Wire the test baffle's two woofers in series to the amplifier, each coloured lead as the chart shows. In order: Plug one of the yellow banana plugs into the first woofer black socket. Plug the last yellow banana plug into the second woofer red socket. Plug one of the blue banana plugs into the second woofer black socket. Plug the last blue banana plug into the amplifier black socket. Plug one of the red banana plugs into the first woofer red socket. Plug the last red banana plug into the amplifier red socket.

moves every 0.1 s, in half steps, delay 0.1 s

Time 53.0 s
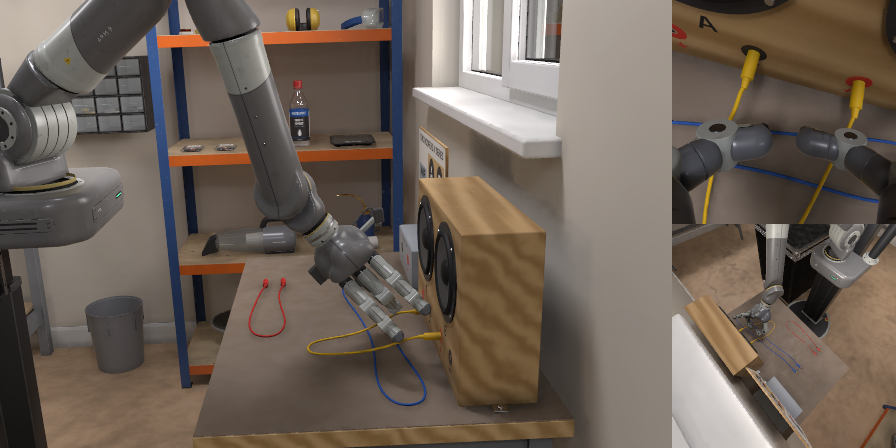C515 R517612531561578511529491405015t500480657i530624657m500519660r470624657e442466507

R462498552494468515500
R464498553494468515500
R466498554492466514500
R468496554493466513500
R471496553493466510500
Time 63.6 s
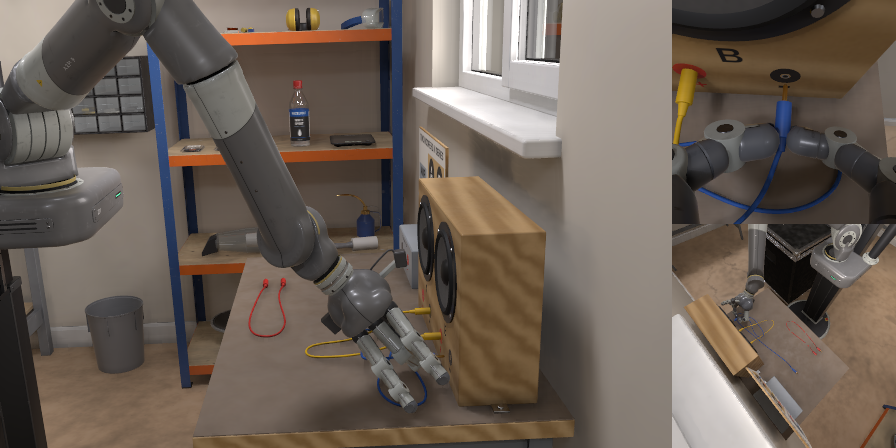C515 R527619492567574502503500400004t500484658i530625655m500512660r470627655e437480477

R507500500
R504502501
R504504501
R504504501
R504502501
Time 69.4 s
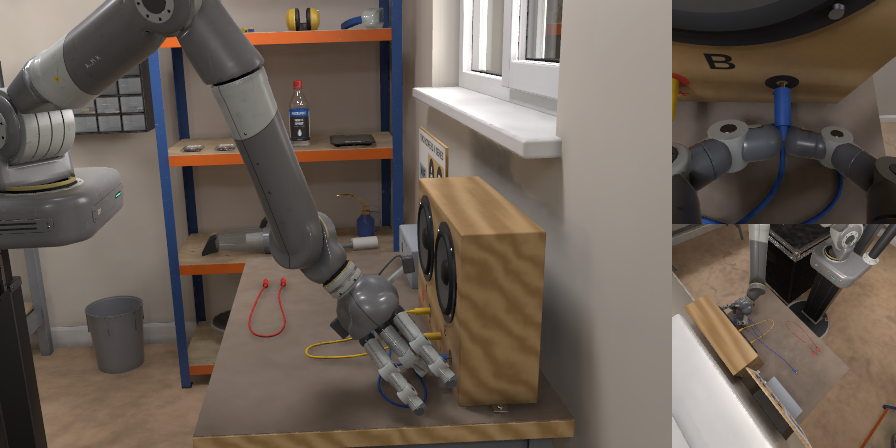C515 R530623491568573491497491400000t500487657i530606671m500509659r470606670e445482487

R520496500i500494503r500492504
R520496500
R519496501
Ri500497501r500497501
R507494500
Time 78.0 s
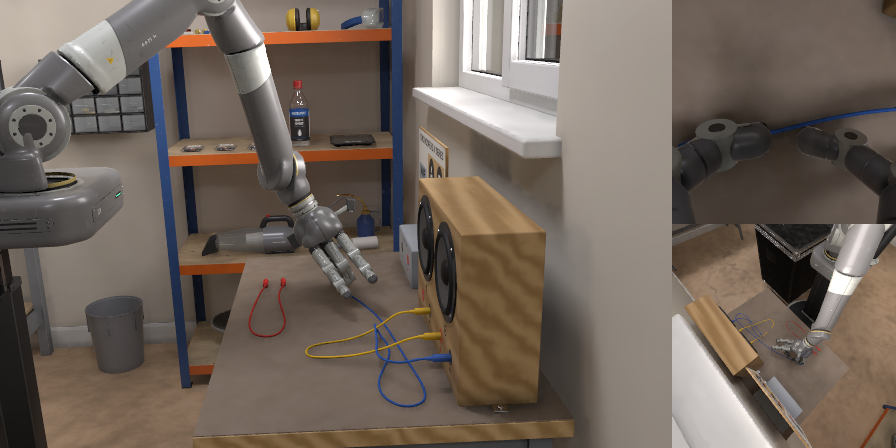C515 R500624595549587498528483405016t500479658i530622660m500519660r470625657e439473568

R497496498502464501500
R498496499500464503500
R500496500500464503500
R499496502500464503500
R499496502500464503500
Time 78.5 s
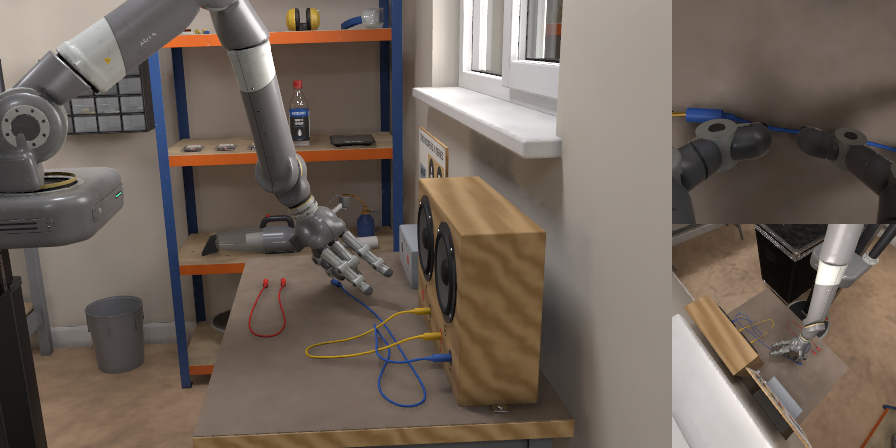C515 R499623595545588515559483421016t500479658i530622660m500519660r470625657e444471556

R499496502500464503500
R497496500503464502500
R498498499503464502500
R498498499504464501500
R496498502506464499500
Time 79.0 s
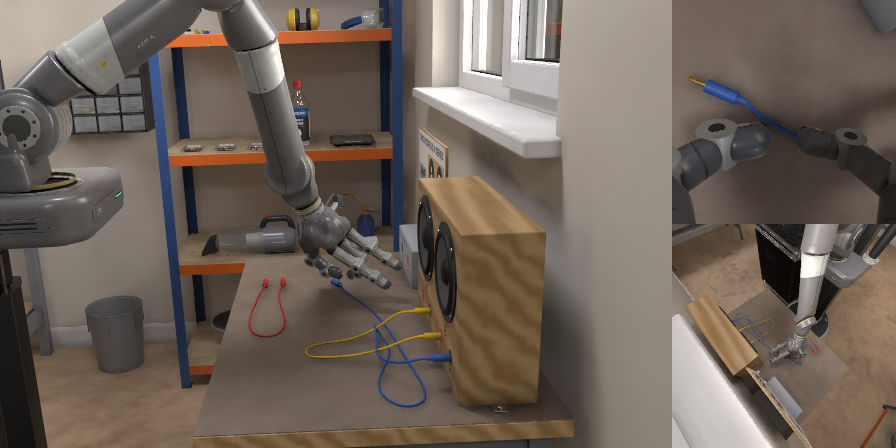C515 R499622596536589530583485446016t500479658i530622660m500519660r470625657e449472540

R493498500506464499500
R491498499507464500500
R492498501510464500500
R494500501511466498500
R497500500513466499500
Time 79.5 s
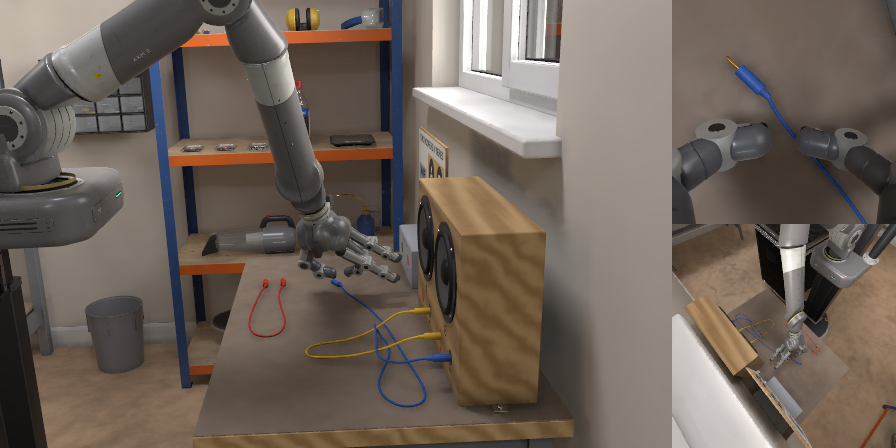C515 R496622597524586545596485476016t500479658i530622660m500519660r470625657e453479519

R500500503513464499500
R504500501514466501500
R504500501513466502500
R503500502513466502500
R502500504515466503500
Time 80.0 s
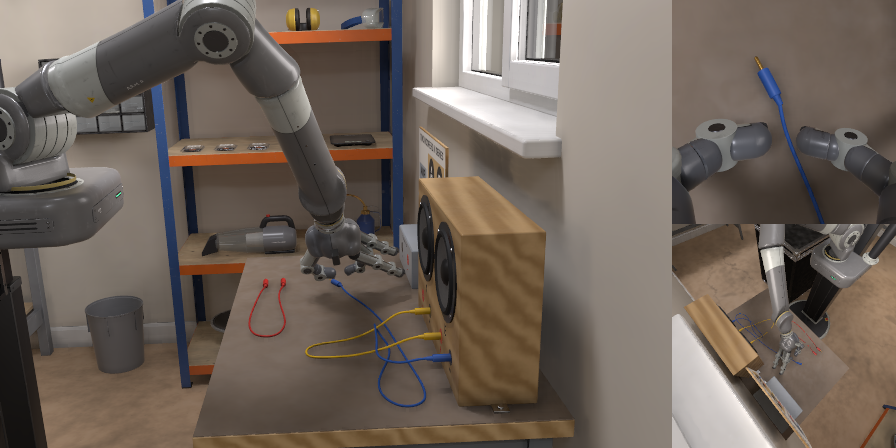C515 R496622598506580560599486508016t500479658i530622660m500519660r470625657e456494499

R500500503512466504500
R500500503511466505500
R503500507509468504500
R504500505508470503500
R499500504505476504500
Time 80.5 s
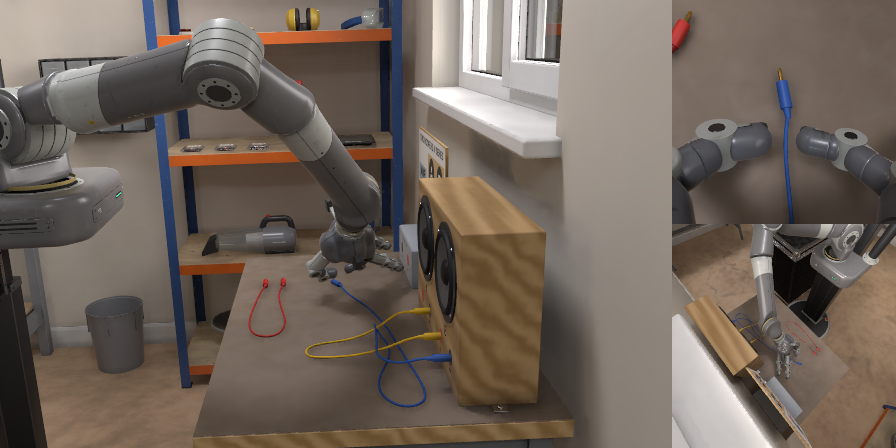C515 R496621599483574565592487538016t500479658i530622660m500519660r470625657e459508494

R497500508503484502500
R497500508502492501500
hold
hold
hold
R499510512500496500500
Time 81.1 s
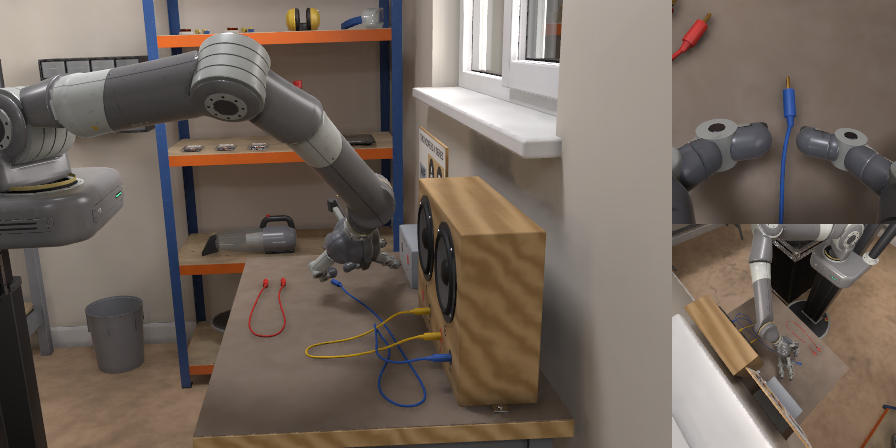C515 R496621600477573565589488545016t500479658i530622660m500519660r470625657e460511496

R500520524500490500500
R499526532500488500500
R499526529500490500500
R499524519500494500500
R499522509
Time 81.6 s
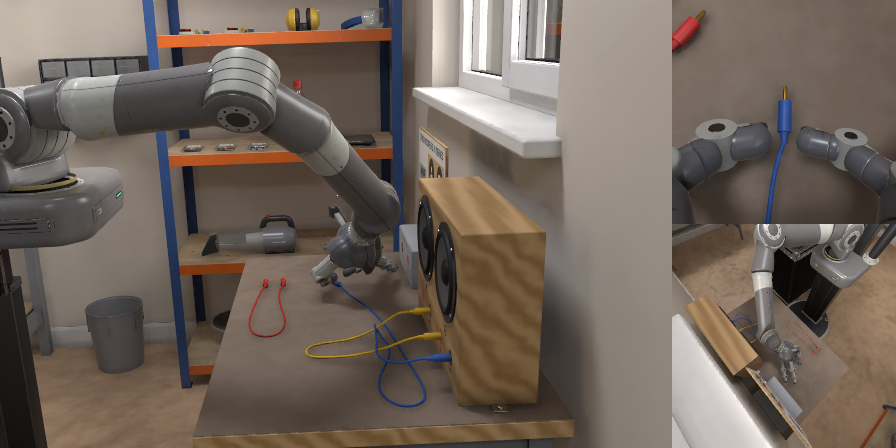C515 R495627606472572563585488552016t500479658i530622660m500519660r470625657e463518503

R498522506
R498518503
R499510502
hold
hold
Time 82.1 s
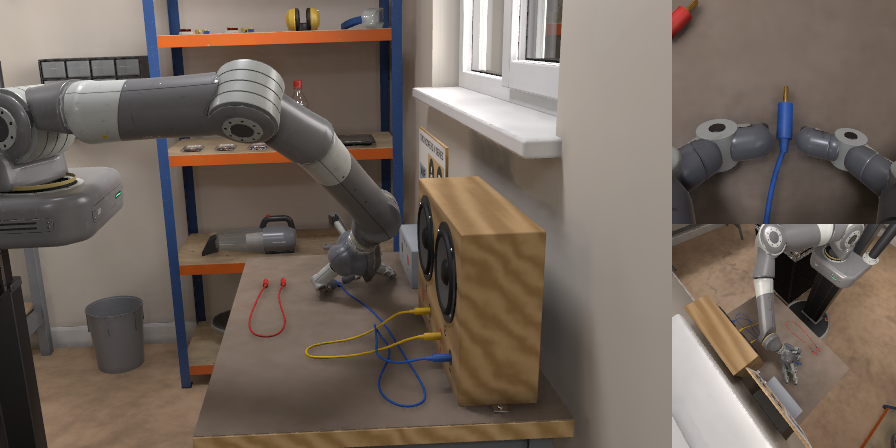C515 R495631607471572563584488552016t500479657i530622660m500519660r470625657e464520505

Rt500503500i500503497m500496500
Rt500504500m500495500
Rm500495500
Rt500503501m500495500
Rt500503501m500495500
Rt500503501m500495500
